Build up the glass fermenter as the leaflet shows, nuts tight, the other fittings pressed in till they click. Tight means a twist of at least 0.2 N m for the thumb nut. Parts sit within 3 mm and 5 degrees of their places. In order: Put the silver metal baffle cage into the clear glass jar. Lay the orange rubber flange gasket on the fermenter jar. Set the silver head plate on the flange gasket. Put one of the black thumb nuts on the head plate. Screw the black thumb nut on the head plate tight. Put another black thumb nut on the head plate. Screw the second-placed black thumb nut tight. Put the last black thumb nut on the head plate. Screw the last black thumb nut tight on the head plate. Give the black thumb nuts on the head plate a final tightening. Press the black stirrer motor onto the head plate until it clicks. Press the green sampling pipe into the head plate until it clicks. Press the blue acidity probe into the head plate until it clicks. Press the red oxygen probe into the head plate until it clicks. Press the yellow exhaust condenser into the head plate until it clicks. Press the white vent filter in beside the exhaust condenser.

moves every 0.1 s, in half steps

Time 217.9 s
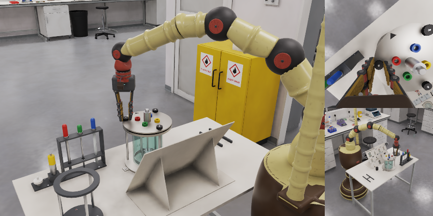C524 R461640552499600500600501491024e551537507

R505496495502616498500
R503496495500616498500
R503496495500614498500
R503496495502614498500
R503496495502614498500
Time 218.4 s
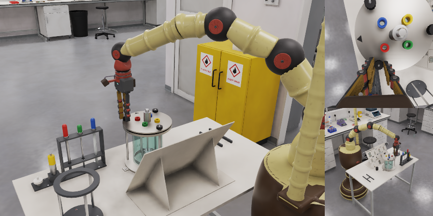C524 R461640552500600500541500409024e551537507

R503496495502614500500
R504496497502606500500
R504496497500568500500
R504496497500526500500
hold
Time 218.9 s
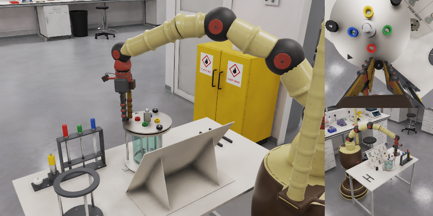C524 R461640552500600500481500402024e551537507

R504496497500500500500
R504496497500500500510
R504496497500498500508
R504496497500494500500
R504496497500484500500
R504496497500470500500
R504496497498436500500
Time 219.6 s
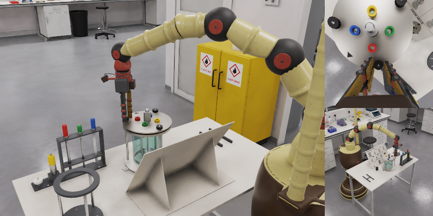C524 R461640551500600500492500400032e551537507

R504496499498402502500
R504496501498384502500
R504496499498382502500
R502494500498382500500
R502496500498382500500
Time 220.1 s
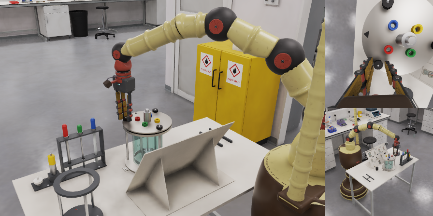C524 R461640551500600500579500439033e551537507

R502496500498380502500
R504496499498380502500
R504494499498382500500
R504496499498382500500
R504498499498382502500
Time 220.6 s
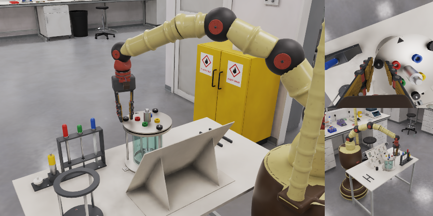C524 R461640551500600500591500542033e550537507

R504496499498382502500
R504494499498382500500
R504494499498382500500
R504498497498382502500
R504498499498382502500
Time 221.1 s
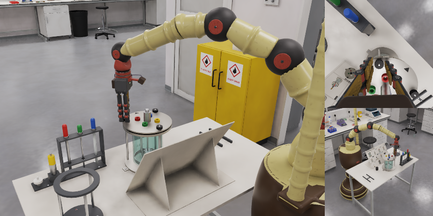C524 R461640551500600500506500600033e551537507

R504496499498382502500
R502494500498382502500
R502496500498382502500
R504496499500382500500
R504496499500380500500
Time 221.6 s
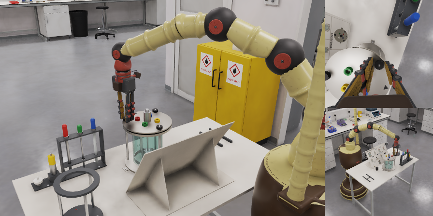C524 R461640551500600500415500552033e551537507

R502496498498380502500
R504496499498382502500
R504496499498382502500
R504494499498382500500
R504496499498390500500
